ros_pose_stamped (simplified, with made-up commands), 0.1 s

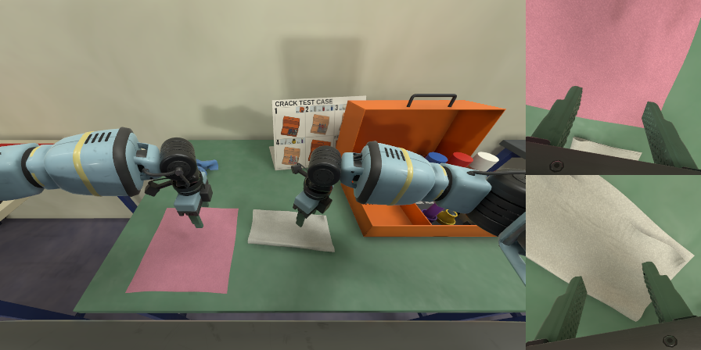R 449 -134 82, 2 2 -100, 69 -73 0, 56. L 441 181 107, 1 0 -100, 100 0 1, 60. Base. Head 0 44. Camera 148 0 550, 72 0 -70, 0 -100 0
right_pose: {position: {x: 0.4492, y: -0.1341, z: 0.0821}, orientation: {x: -0.930, y: -0.368, z: -0.011, w: 0.006}}
right_gripper: {position: 0.0561}
left_pose: {position: {x: 0.4406, y: 0.1805, z: 0.1072}, orientation: {x: 0.709, y: 0.706, z: 0.003, w: 0.001}}
left_gripper: {position: 0.0605}
base: {forward: 0.0000, left: 0.0000, turn_left: 0.000}
head: {pan: 0.001, tilt: 0.769}

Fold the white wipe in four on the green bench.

right_pose: {position: {x: 0.4481, y: -0.1261, z: 0.0821}, orientation: {x: -0.953, y: -0.303, z: -0.012, w: 0.005}}
left_pose: {position: {x: 0.4336, y: 0.2105, z: 0.1112}, orientation: {x: 0.709, y: 0.705, z: 0.003, w: -0.001}}
base: {forward: 0.0001, left: -0.0002, turn_left: 0.000}
head: {pan: 0.001, tilt: 0.770}
